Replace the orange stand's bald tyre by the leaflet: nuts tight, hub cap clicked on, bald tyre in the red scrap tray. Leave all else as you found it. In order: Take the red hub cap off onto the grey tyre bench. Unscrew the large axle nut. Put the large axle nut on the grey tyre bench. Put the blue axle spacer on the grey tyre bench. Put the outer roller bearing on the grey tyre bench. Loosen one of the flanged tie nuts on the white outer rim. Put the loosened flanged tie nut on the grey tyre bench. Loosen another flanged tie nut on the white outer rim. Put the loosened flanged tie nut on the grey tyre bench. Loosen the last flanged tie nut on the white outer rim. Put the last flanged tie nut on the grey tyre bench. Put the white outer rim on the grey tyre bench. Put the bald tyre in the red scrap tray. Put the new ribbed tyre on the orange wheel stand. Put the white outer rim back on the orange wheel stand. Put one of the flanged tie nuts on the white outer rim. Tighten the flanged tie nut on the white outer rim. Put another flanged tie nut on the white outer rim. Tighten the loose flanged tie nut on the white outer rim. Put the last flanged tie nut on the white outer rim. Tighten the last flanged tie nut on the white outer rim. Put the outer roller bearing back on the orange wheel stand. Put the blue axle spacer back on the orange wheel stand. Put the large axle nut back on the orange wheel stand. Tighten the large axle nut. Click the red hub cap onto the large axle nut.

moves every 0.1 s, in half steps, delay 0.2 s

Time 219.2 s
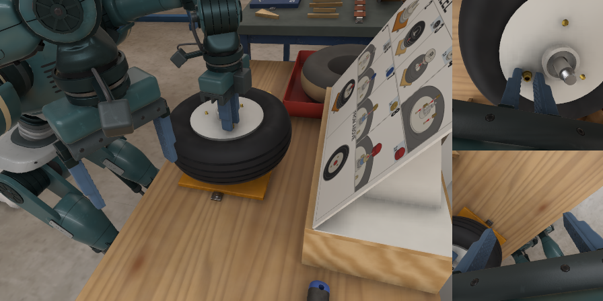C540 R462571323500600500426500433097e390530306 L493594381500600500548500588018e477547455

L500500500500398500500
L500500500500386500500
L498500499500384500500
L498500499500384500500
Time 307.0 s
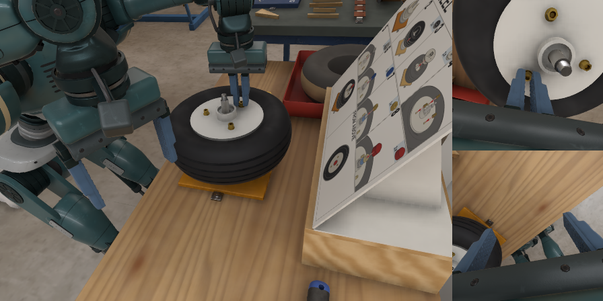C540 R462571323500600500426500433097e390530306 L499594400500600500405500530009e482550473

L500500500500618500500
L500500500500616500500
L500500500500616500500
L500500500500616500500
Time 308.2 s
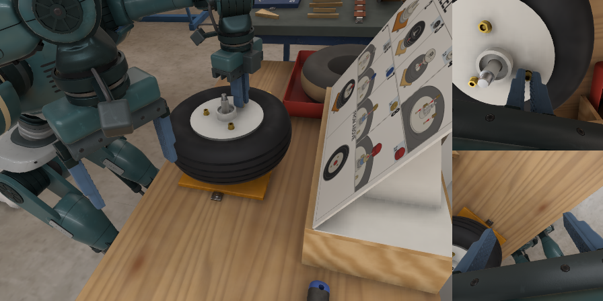C540 R462571323500600500426500433097e390530306 L499594400500600500558500582011e483553472

L500500500500384500500
L500498500500384500500
L502500501500384500500
L502500501500382500500
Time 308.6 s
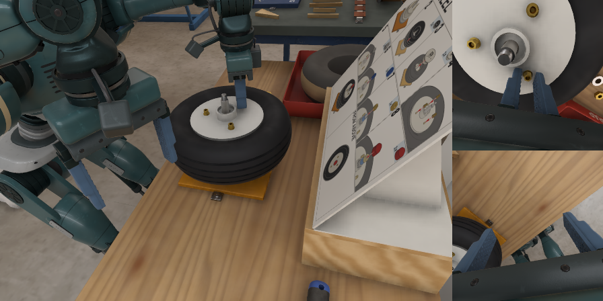C540 R462572323500600500426500433097e390530306 L499594400500600500485500599018e483551473

L500500500500382500500
L498500499500384500500
L498500499500384500500
L500500500500384500500
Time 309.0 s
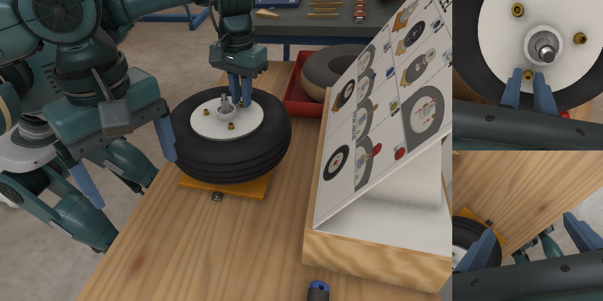C540 R462571323500600500426500433097e390530306 L499594400500600500416500554018e482550473

L500500500500384500500
L500500500500384500500
L500500500500384500500
L500500500500382500500
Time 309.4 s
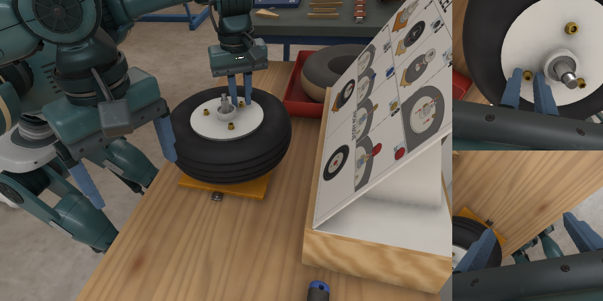C540 R462571323500600500426500433097e390530306 L499594400500600500403500474018e482549473

L500500500500384500500
L500500500500384500500
L500500500500384500500
L500500500500384500500
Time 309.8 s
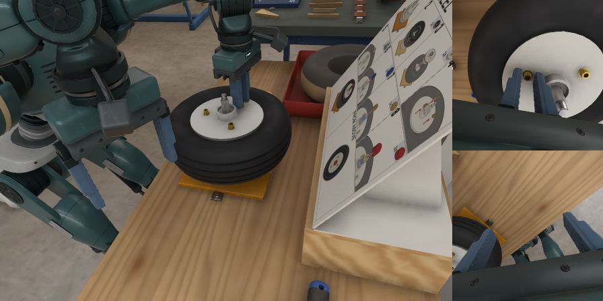C540 R462571323500600500426500433097e390530306 L499594400500600500454500411018e482548473

L500500500500384500500
L500500500500382500500
L500500500500382500500
L500500500499384502500
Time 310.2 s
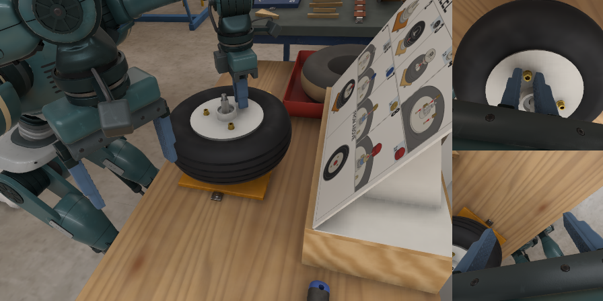C540 R462571323500600500426500433097e390530306 L499594400501600500545499411018e482546473

L500500500499384502500
L502500501500392500482
L500500500502430501500
L500500500500472500500
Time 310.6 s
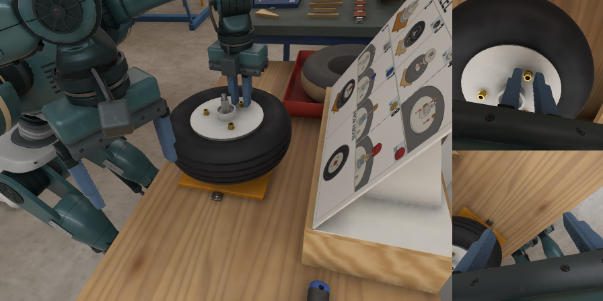C540 R462571323500600500426500433097e390530306 L499594400500600499593500464018e481544473

L501500498500494500500
hold
hold
hold
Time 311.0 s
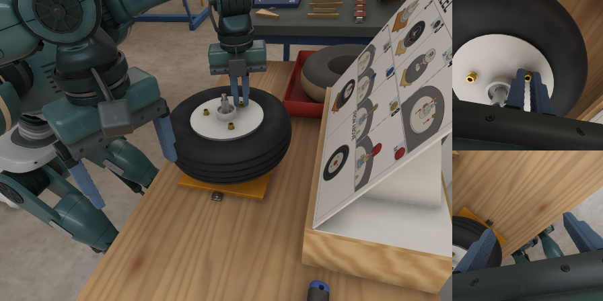C540 R462571323500600500426500433097e390530306 L499594400500600500600500495009e481543473

hold
L500500500500524500500e499496502
L501500498500552500500
L501500498500582500500
L501500498500604500500
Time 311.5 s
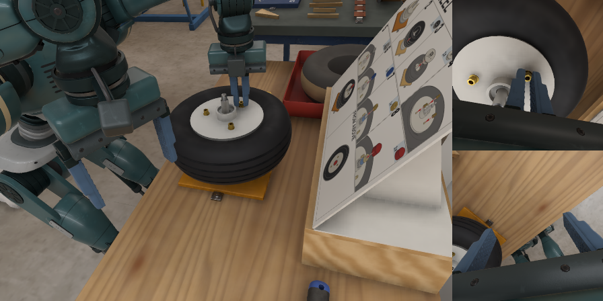C540 R462571323500600500426500433097e390530306 L499594400500600500597500478009e481543473

L501500498500616500500
L500500500498616499500
L500500500498616499500
L500500500500618500500
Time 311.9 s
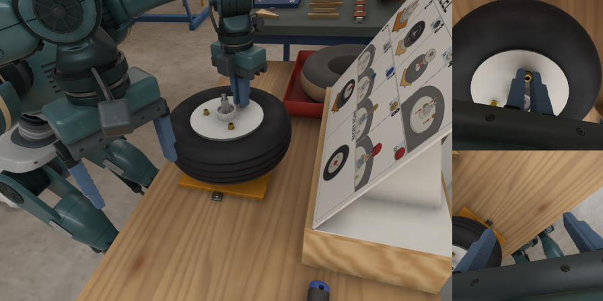C540 R462571323500600500426500433097e390530306 L499594400500600500562500422009e481545473

L500500500500616500500
L500500500500616500500
L500500500500616500500
L500500500500618500500
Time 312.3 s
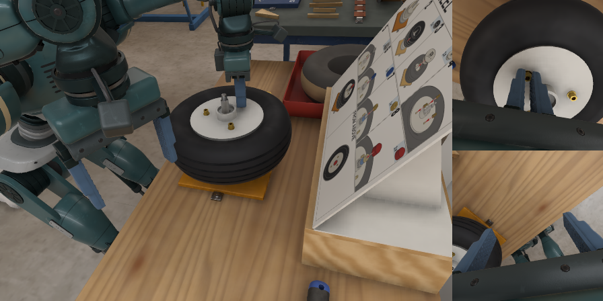C540 R462571323500600500426500433097e390530306 L499594400500600500474500404009e482547473

L500500500500618500500
L500500500500616500500
L500500500500616500500
L500500500500616500500
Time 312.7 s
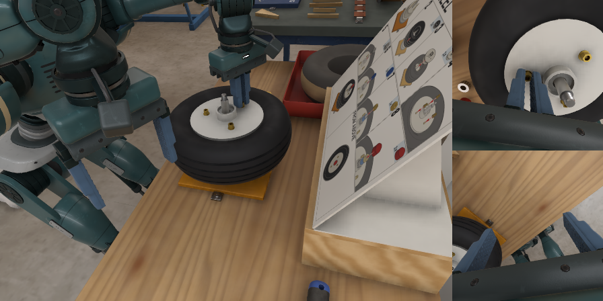C540 R462571323500600500426500433097e390530306 L499594400500600500416500446009e482549473

L500500500500616500500
L500500500500616500500
L502500501500618500500
L502500501500616500500
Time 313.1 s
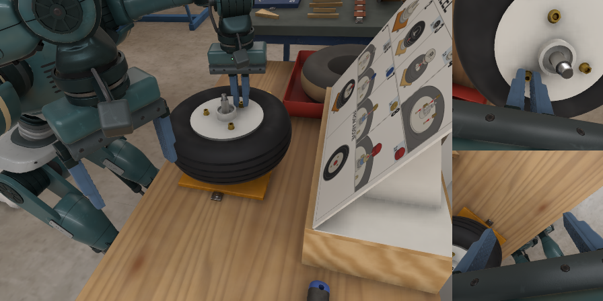C540 R462571323500600500426500433097e390530306 L499594400500600500407500536009e483551473

L502500501498616499500e501498503
L502500501498616499500
L502500501500618500500
L502500501500616500500
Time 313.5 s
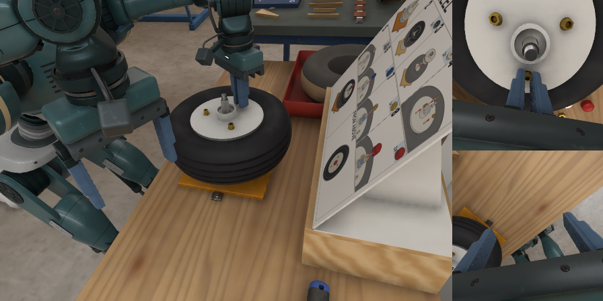C540 R462571323500600500426500433097e390530306 L499594400500600500455500589009e483551473

L502500501500616500500
L502500501500608500510
L501500498500570500509
L501500498500522500500
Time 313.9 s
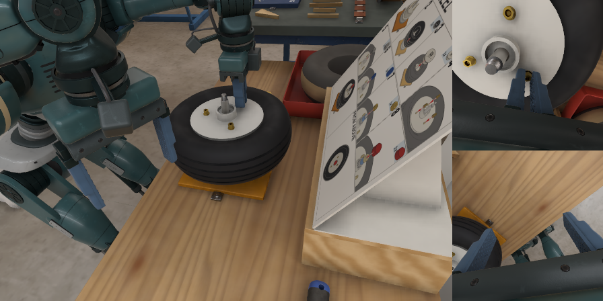C540 R462571323500600500426500433097e390530306 L499594401500600500544500590015e483552473

L500500500500480500500
L500500500500452500500
L500500500500422500500
L500500500500398500500
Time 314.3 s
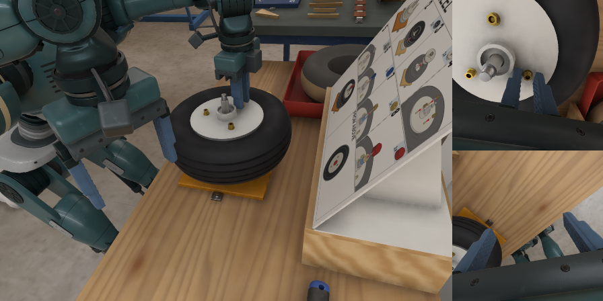C540 R462571323500600500426500433097e390530306 L499594400500600500545500589018e483552472

L500500500500386500500
L500500500500384500500
L500500500500384500500
L500500500500382500500
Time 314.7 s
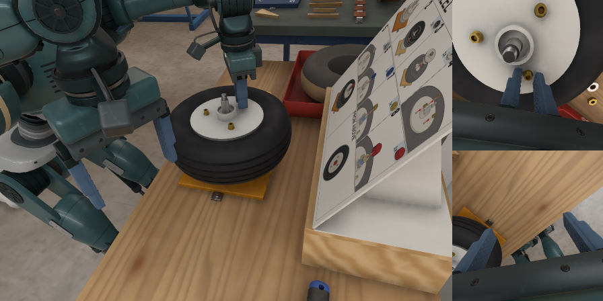C540 R462571323500600500426500433097e390530306 L499594400500600500475500597018e483552473

L499500502500384500500
L500500500500384500500
L500500500500384500500
L500500500500384500500
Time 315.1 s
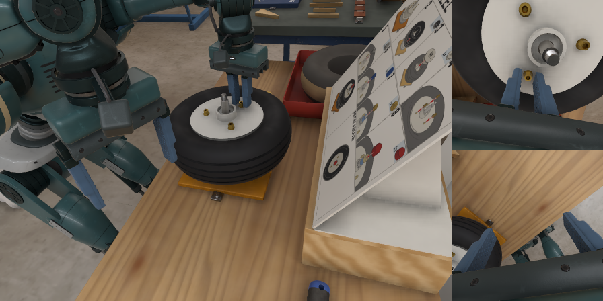C540 R462571323500600500426500433097e390530306 L499594400500600500407500536018e483551473

L500500500500382500500e497484501
L500500500500384500500
L500498500500384500500
L498500499500384500500
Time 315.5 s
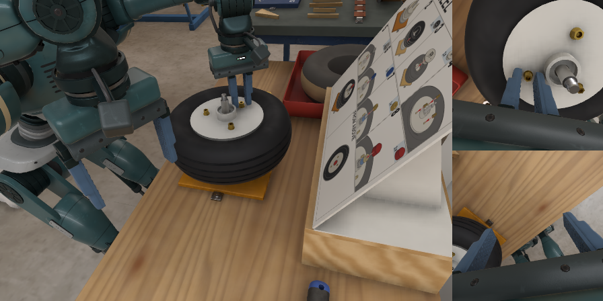C540 R462572323500600500426500433097e390530306 L499594400501600500411500455018e482548473

L500500500500382500500
L500500500500384500500
L500500500500384500500
L500500500500384500500
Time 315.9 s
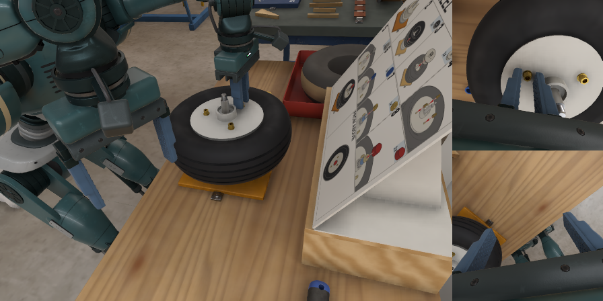C540 R462571323500600500426500433097e390530306 L499594400500600500464500407018e482547473

L500500500500384500500
L500500500500384500500
L500500500500384500500
L500500500499384502500
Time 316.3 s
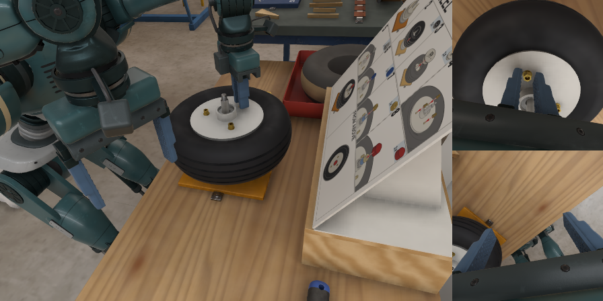C540 R462571323500600500426500433097e390530306 L499594400501600500545500411018e482546473

L500500500499382502500
L500500500500390500482
L500500500500430500500
L500500500500472500500
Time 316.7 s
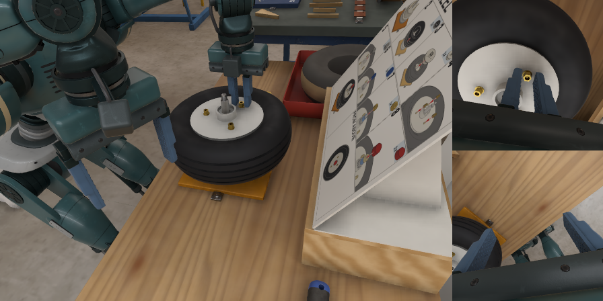C540 R462571323500600500426500433097e390530306 L499594400500600499596500473018e481544473

hold
hold
L500500500500528500500
L500500500500560500500
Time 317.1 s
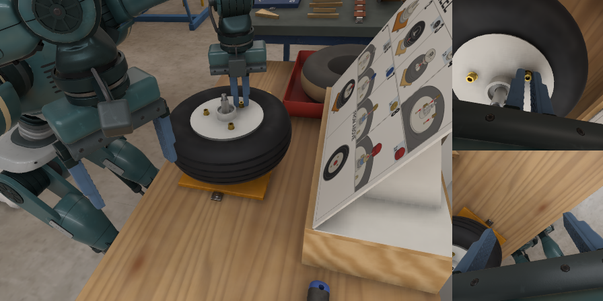C540 R462571323500600500426500433097e390530306 L499594400500600499600500495010e481543473

L500500500500588500500
L500500500500604500500
L500500500500614500500
L500500500500616500500
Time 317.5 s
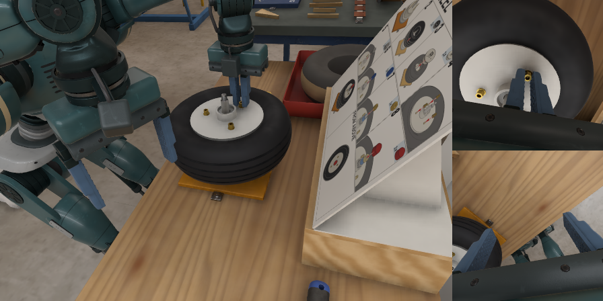C540 R462571323500600500426500433097e390530306 L499594400500600500581500442010e481545473

L500500500500616500500
L500500500498616499500
L500500500498616499500
L500500500500616500500
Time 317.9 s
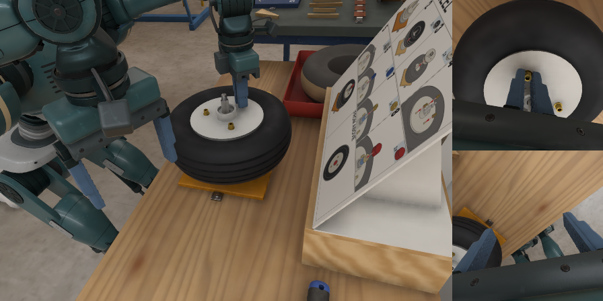C540 R462571323500600500426500433097e390530306 L499594400500600500511500401010e482547473

L500500500500618500500
L500500500498618499500
L500500500498616499500
L500500500500616500500
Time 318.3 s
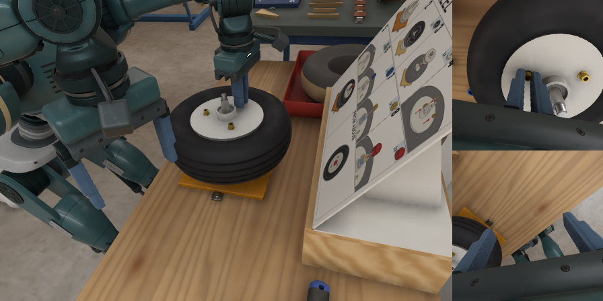C540 R462571323500600500426500433097e390530306 L499594400500600500434500425010e482549473

L500500500500616500500
L500500500500616500500
L500500500500616500500
L500500500500618500500e500500500
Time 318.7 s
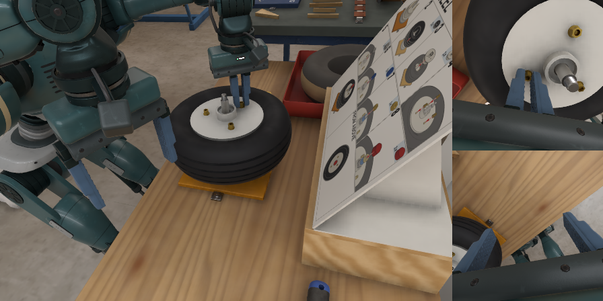C540 R462571323500600500426500433097e390530306 L499594400500600500401500488010e482550473

L500500500498618499500
L500500500498616499500
L500500500500616500500
L500500500500616500500
